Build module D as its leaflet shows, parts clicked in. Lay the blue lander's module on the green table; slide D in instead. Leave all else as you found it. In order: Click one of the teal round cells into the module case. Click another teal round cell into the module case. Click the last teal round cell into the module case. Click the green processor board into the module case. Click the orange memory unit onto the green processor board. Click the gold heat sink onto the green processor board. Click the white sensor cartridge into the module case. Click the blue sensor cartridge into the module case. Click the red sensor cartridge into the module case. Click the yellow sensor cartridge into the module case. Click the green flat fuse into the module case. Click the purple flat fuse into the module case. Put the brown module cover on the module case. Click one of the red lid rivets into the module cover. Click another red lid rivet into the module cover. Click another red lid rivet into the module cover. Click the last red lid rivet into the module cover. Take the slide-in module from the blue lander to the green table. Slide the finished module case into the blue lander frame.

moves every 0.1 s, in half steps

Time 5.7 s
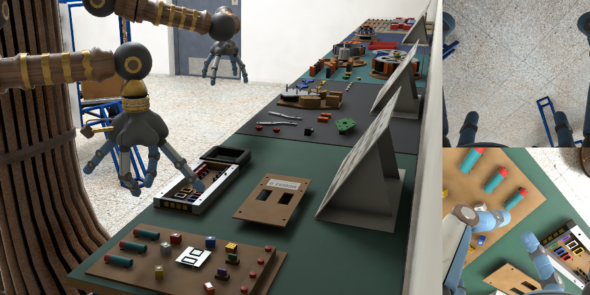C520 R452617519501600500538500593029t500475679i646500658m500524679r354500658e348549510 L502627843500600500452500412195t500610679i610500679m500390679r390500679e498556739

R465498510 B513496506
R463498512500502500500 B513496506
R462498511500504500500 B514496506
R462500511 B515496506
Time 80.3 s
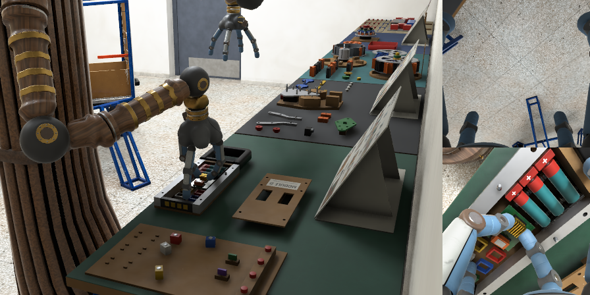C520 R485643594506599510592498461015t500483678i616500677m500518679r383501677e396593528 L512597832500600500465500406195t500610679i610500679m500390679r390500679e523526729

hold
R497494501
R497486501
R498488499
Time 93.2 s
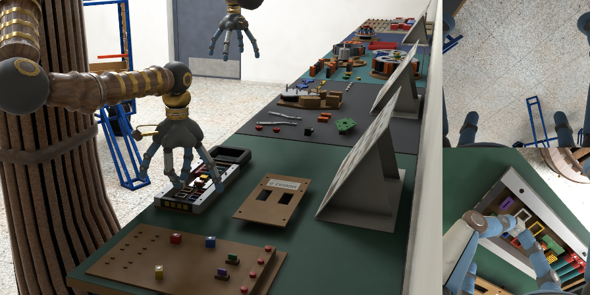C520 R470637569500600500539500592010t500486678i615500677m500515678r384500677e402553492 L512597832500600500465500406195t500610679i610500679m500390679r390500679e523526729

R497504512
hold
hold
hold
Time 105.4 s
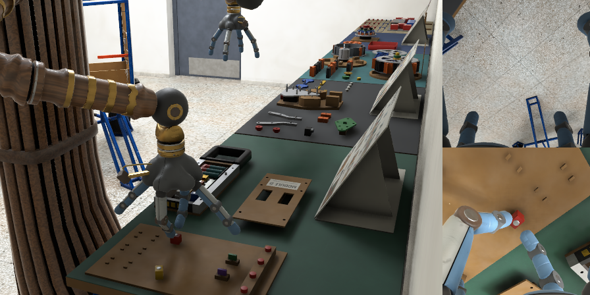C520 R471640512500600500535500594023t500478679i646500658m501521679r354500658e377534480 L512597832500600500465500406195t500610679i610500679m500390679r390500679e523526729

R497514501
R498514499
R498512499t500503500m500497500
R497512501t500505500m500495500
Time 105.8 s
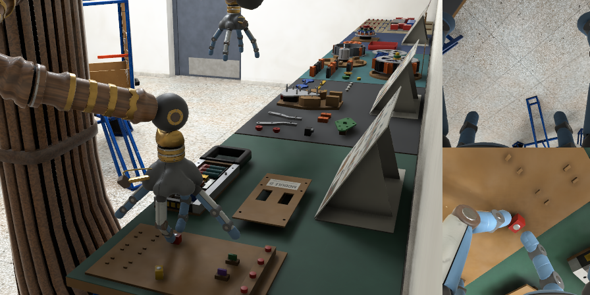C520 R471643511500600500535500594026t500477679i646500658m500523679r354500658e378535481 L512597832500600500465500406195t500610679i610500679m500390679r390500679e523526729

R497510501t500505500
Rt500505500m500495500
Rt500505500m500495500
R497500501t500505500m500495500
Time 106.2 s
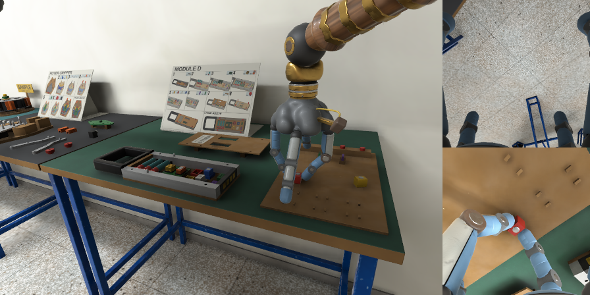C521 R546572386500600500409500542014t500483679i646500658m500517679r354500658e570464291 L229525450500600500591500459195t500610679i610500679m500390679r390500679e333454454

Rt500501499m500498499
Rt500506496i498500502m500490494r503500502
Rt500512492i494500505m500481488r507500506
R501498498t500516490i493500506m500477485r508500506
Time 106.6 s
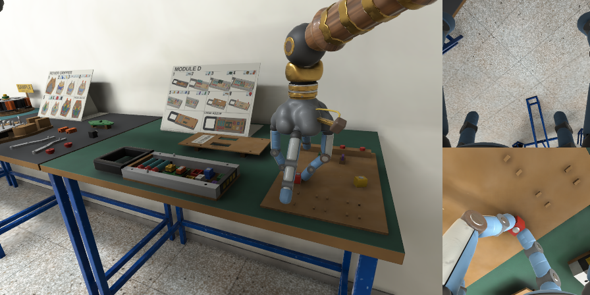C521 R546572386500600500409500542011t500485679i644500660m500515679r357500660e570464291 L229525450500600500591500459195t500610679i610500679m500390679r390500679e333454454

R498482499498498499500i492500506r508500506
R493466501i492500506r508500506
R474458506500500500500i492500506r508500505
R453458510i492500505r508500505
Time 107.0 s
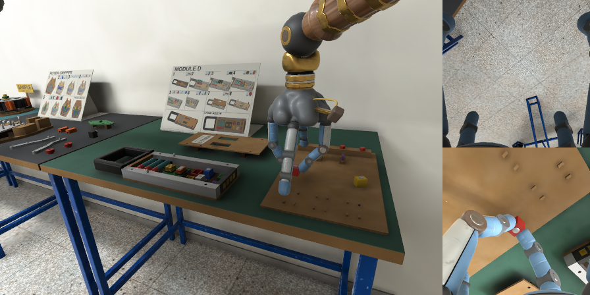C521 R543566387500600500409500541010t500485678i634500667m500515678r367500667e571461292 L229525450500600500591500459195t500610679i610500679m500390679r390500679e333454454

R431472516500502500500i492500505r508500505
R412488521i492500505r507500504
R404496524500502500500i492500505r507500504
R404498524i493500504r507500504e488526567
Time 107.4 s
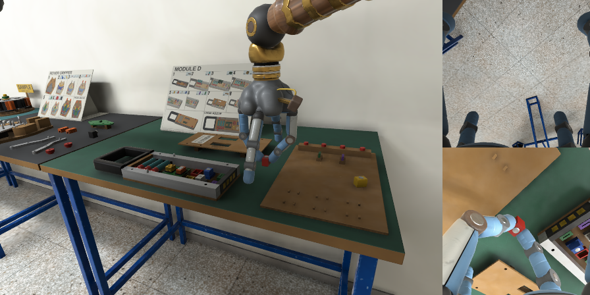C521 R525562392501600500410501543010t500485678i625500673m500515678r376500672e570465301 L229525450500600500591500459195t500610679i610500679m500390679r390500679e333454454

R404500524e484528569
R405500522m501478486r506500503e479532569
R404502524502502501500e474534570
R405504522i498500501
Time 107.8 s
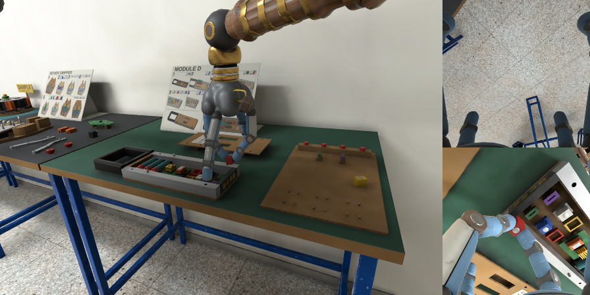C521 R503562398501600500410501544010t500485678i620500675m500515678r383500676e565472316 L229525450500600500591500459195t500610679i610500679m500390679r390500679e333454454

R410506520499502502500
R418510518
R438512513502500501500
R461508508
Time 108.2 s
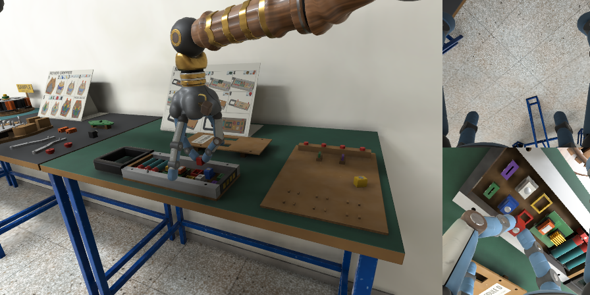C521 R485565402500600500411500545010t500485678i619500676m500515678r384500676e558479329 L229525450500600500591500459195t500610679i610500679m500390679r390500679e333454454

R483504502
R496502500
R499500497
hold
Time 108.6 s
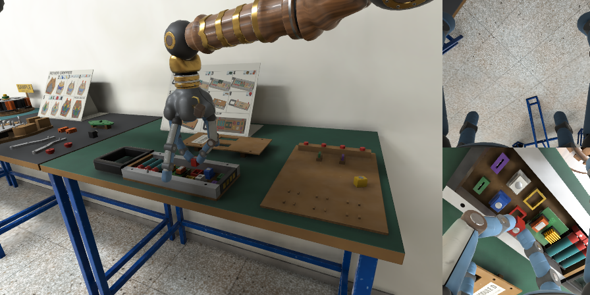C521 R483565403500600500411500545010t500485678i619500676m500515678r384500676e557480331 L229525450500600500591500459195t500610679i610500679m500390679r390500679e333454454

hold
hold
R501510498499502497500
R501522498
R501524498
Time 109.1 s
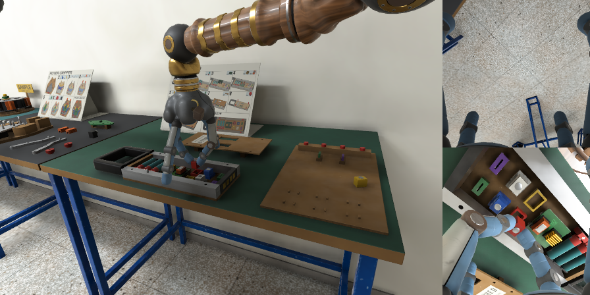C521 R483567403501600500411501545010t500485678i619500676m500515678r384500676e556481331 L229525450500600500591500459195t500610679i610500679m500390679r390500679e333454454

R502518497
R502514497
R501512498
R501512498
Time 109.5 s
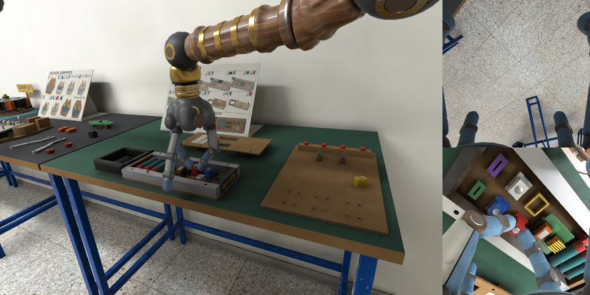C521 R483571403501600500411501545010t500485678i619500676m500515678r384500676e555483331 L229525450500600500591500459195t500610679i610500679m500390679r390500679e333454454

R501516498
R502518497
R502518497
R502514497
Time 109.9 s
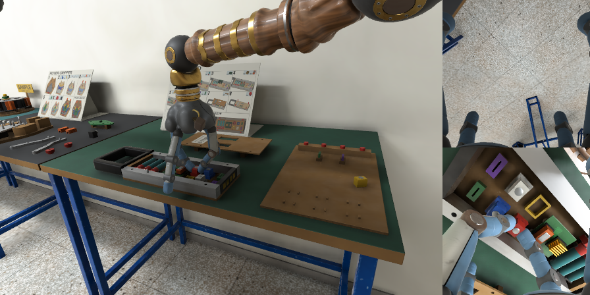C521 R483573403501600500411501545009t500485678i619500676m500514678r384500676e555483331 L229525450500600500591500459195t500610679i610500679m500390679r390500679e333454454

hold
hold
R499504497498500499500t500508496m500489494
R499496497t500500501m500499500
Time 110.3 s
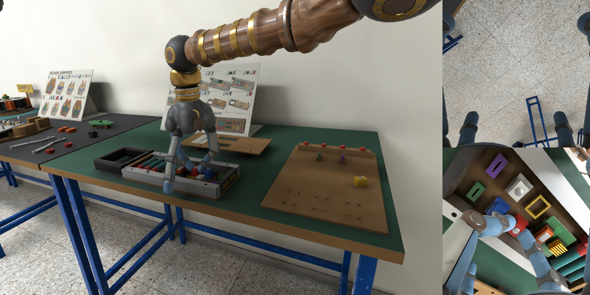C521 R483573403501600500411502545010t500485678i619500676m500515678r384500676e555483331 L229525450500600500591500459195t500610679i610500679m500390679r390500679e333454454

R499496497t500499500m500501500
Rt500499499m500501499
R499498497t500499499m500501499
hold
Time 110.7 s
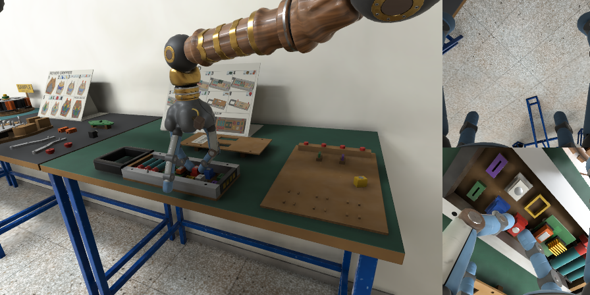C521 R483572403502600499411502545014t500483678i619500676m500517678r384500676e555483331 L229525450500600500591500459195t500610679i610500679m500390679r390500679e333454454

Rt500500499
hold
R501496498
R501482498
R506466497500502500500t500499500m500502500
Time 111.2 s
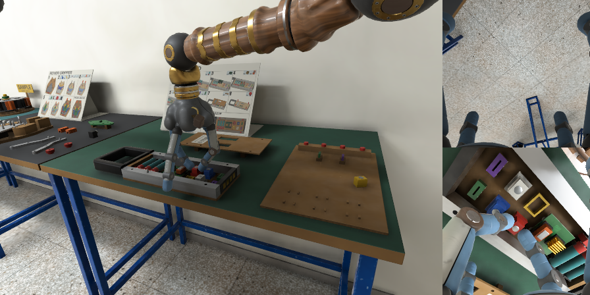C521 R483571403502600499411502545015t500482677i619500676m500517677r384500676e555483332 L229525450500600500591500459195t500610679i610500679m500390679r390500679e333454454

R526464491500508500500t500498501i510500494m500503501r489500494e519478488
R550470485500516500500t500497501i516500490m500504501r480500489
R575482478502524501500t500497501i517500490r480500488
R591492473502530501500i516500489r483500488
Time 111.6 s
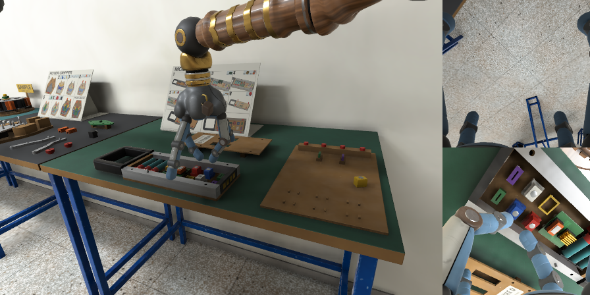C521 R493564400502600500417501556021t500480678i633500668m500520678r367500667e560479323 L229525450500600500591500459195t500610679i610500679m500390679r390500679e333454454

R597498470500534500500i512500491r489500491
R599500471500534500500i508500493r492500494
R600500474500534500500
R600500474500534500500i502500498r498500498e511486435
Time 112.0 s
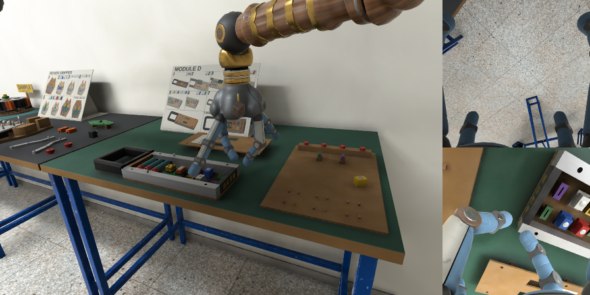C521 R515564394501600500434501575023t500479678i643500660m500521678r355500658e564477304 L229525450500600500591500459195t500610679i610500679m500390679r390500679e333454454

R600500474500532500500i504500496
R601498472500534500500
R599498471500534500500
R599500471500532500500i505500496
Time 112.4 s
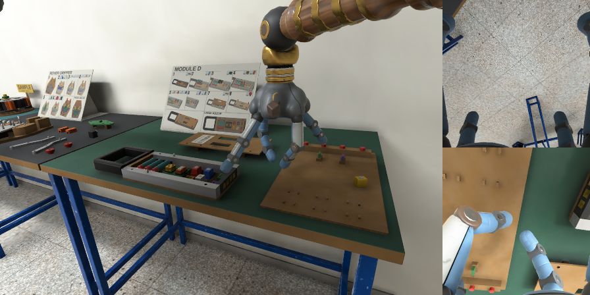C521 R537564389500600499456501590023t500479678i643500661m500521678r355500657e565475290 L229525450500600500591500459195t500610679i610500679m500390679r390500679e333454454

R601500472500534500500
R599500471501534498500i503500497e499492465
R594502473501534498500e500492472
R590504475501532498500
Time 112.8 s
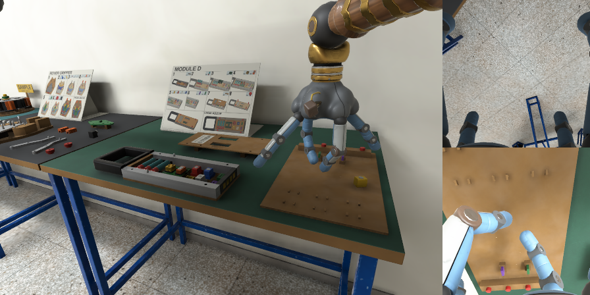C521 R559564383500600500481500598023t500479678i646500657m500521678r354500657e565473281 L229525450500600500591500459195t500610679i610500679m500390679r390500679e333454454

R586508478501526498500
R579510478500518500500
R562512480500510500500
R542510487501506498500
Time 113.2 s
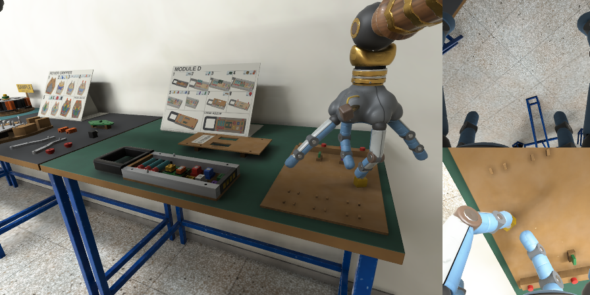C521 R575566379499600500496500600023t500479679i646500657m500521678r354500657e564474277 L229525450500600500591500459195t500610679i610500679m500390679r390500679e333454454

R520506493
hold
hold
hold
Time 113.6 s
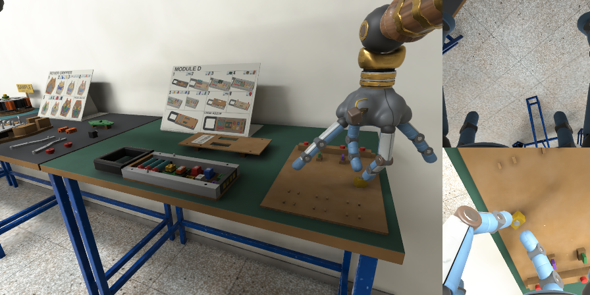C521 R579567378500600500498500600023t500479679i646500657m500521678r354500657e564474277 L229525450500600500591500459195t500610679i610500679m500390679r390500679e333454454

R501506498t500498500m500503500
R500514500e501500510
R500516500
R500512500t500502500m500498500
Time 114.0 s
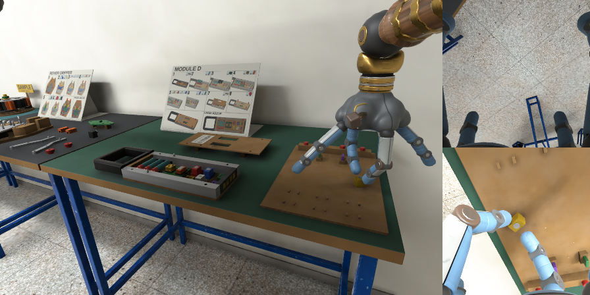C521 R579570378500600500498500600027t500477679i646500657m500523678r354500657e564474278 L229524450500600500591500459195t500610679i610500679m500390679r390500679e333454454

R499510497t500504500m500496500
R499508497t500504500
R499506497t500504500m500496500
Rt500504500m500496500
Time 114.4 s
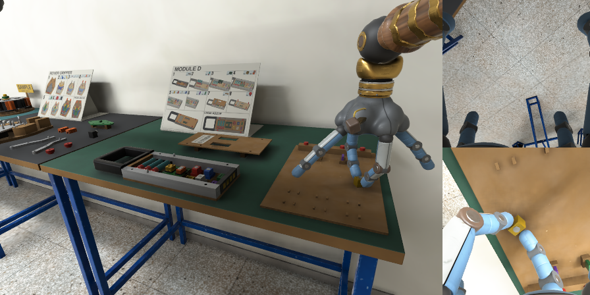C521 R579572378500600500498500600019t500481679i646500657m500520678r354500657e563475278 L229525450500600500591500459195t500610679i610500679m500390679r390500679e333454454

Rt500504500m500496500
Rt500504500m500496500
Rt500499500m500499500
Rt500505497i497500503m500491495r501500502
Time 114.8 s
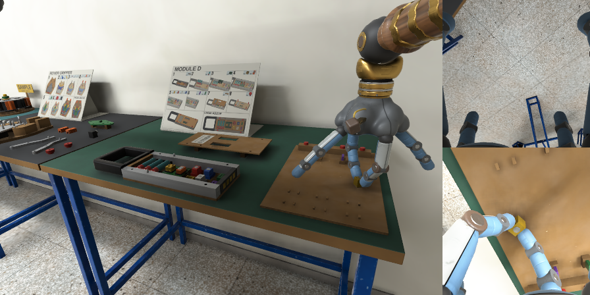C521 R579572378500600500498500600014t500484679i646500657m500517679r354500657e563475278 L229525450500600500591500459195t500610679i610500679m500390679r390500679e333454454

Rt500511493i493500506m500483490r504500504
R499498497500498500500t500516490i493500506m500478486r508500506
Ri492500506r508500506
Ri492500506r508500506
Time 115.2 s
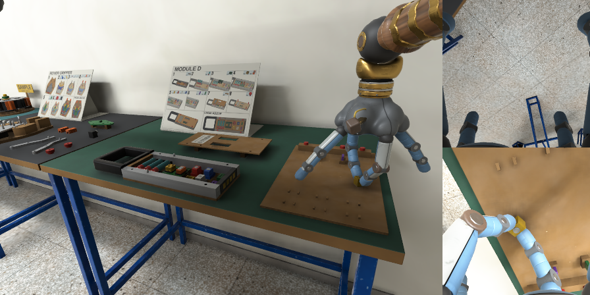C521 R579572378500600500497500600010t500485678i639500663m500515678r361500663e563475278 L229525450500600500591500459195t500610679i610500679m500390679r390500679e333454454

Rt500514492i492500506r508500506
Ri492500505r508500505
Ri492500505r508500505
R500496500i492500505r508500505
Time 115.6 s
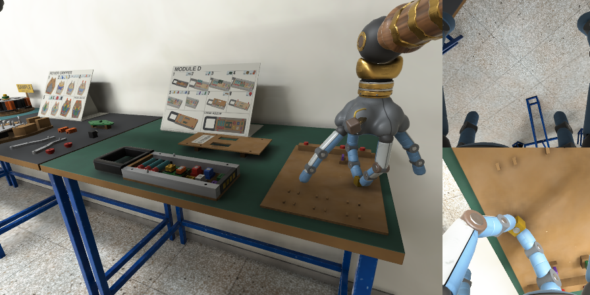C521 R579572378500600500497500600010t500485678i629500670m500515678r371500669e563475278 L229525450500600500591500459195t500610679i610500679m500390679r390500679e333454454

R497482501i492500505r508500505
R491466500i492500504r509500505
R474458501501494498500r509500504
R453458506501486498500
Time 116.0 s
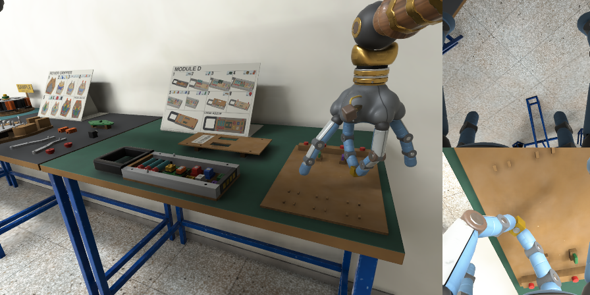C521 R576566379501600500495500600010t500485678i620500675m500515678r381500675e564473277 L229525450500600500591500459195t500610679i610500679m500390679r390500679e333454454

R426472509500476500500i496500502r504500502e508488509
R408488512499468502500e507494520
R400496514499466502500e505502528
R397500515499466502500e504504530
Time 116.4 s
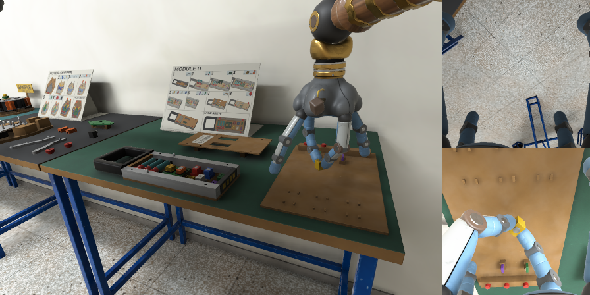C521 R557562382501600500473500596010t500485678i616500677m500515678r384500677e565472279 L229525450500600500591500459195t500610679i610500679m500390679r390500679e333454454

R395502514500466500500e503506536
R395500514500468500500e501508542
R396500513499468502500e503508548
R396498513499466502500
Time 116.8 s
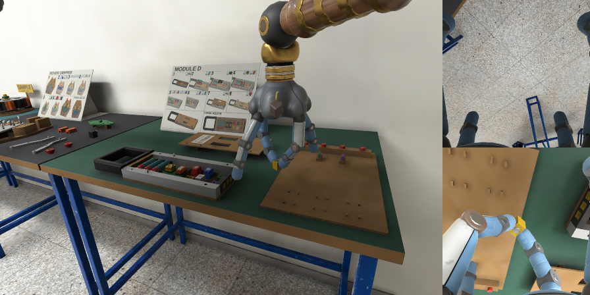C521 R531562385501600500446501584010t500485678i616500677m500515678r385500677e566473287 L229525450500600500591500459195t500610679i610500679m500390679r390500679e333454454

R398498514499466502500
R398500514499466502500
R396502513500466500500
R398500514502468501500
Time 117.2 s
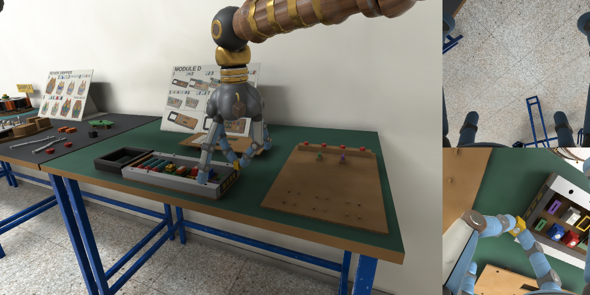C521 R511562388502600500428501570010t500485678i616500677m500515678r385500677e565476301 L229525450500600500591500459195t500610679i610500679m500390679r390500679e333454454

R401500513501466503500
R404502512499466502500
R408508512499474502500
R416510510501482503500
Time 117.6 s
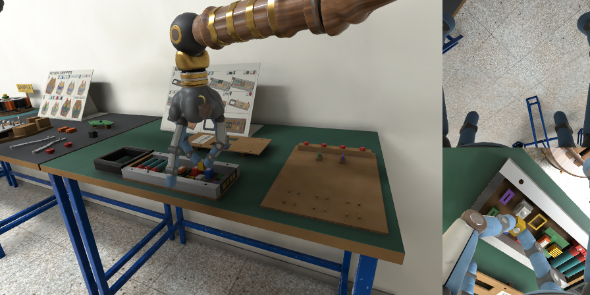C521 R486564392500600500413501549010t500485678i616500677m500515678r385500677e561480318 L229525450500600500591500459195t500610679i610500679m500390679r390500679e333454454

R436510507502488501500
R459508504502494501500
R479506500
R494502499500498500500
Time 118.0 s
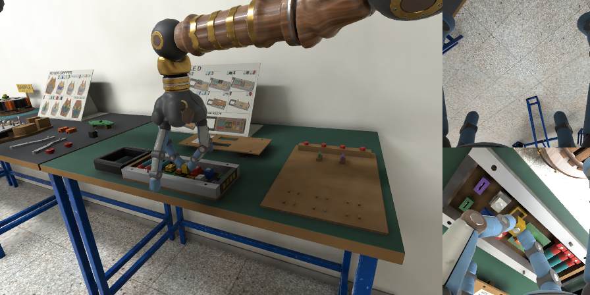C521 R478566393500600500411500545010t500485678i616500677m500515678r385500677e557483325 L229525450500600500591500459195t500610679i610500679m500390679r390500679e333454454

hold
hold
hold
R501510498500502500500
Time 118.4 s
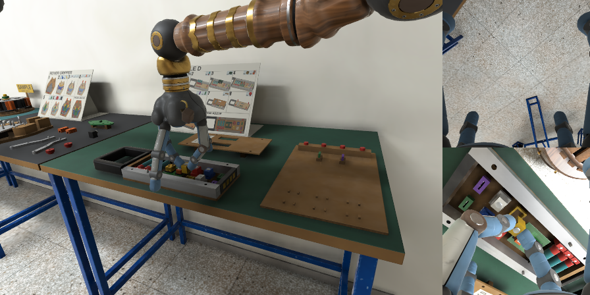C521 R478566394501600500411501545010t500485678i616500677m500515678r385500677e557483326 L229525450500600500591500459195t500610679i610500679m500390679r390500679e333454454

R502522497498502499500
R502524497
R501518498
R501514498
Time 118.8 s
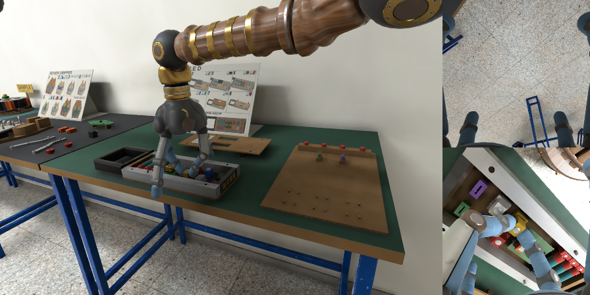C521 R478571394501600499411501545010t500485678i616500677m500515678r385500677e555485326 L229525450500600500591500459195t500610679i610500679m500390679r390500679e333454454

R499512497
R501514498
R501516498
R502518497
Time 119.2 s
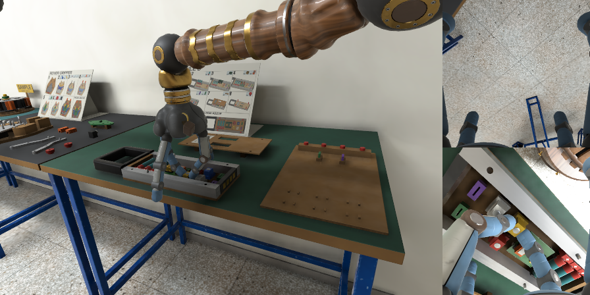C521 R478573394501600499411501545009t500485678i616500677m500514677r385500677e555486326 L229525450500600500591500459195t500610679i610500679m500390679r390500679e333454454

R502518497
R501516498
hold
hold
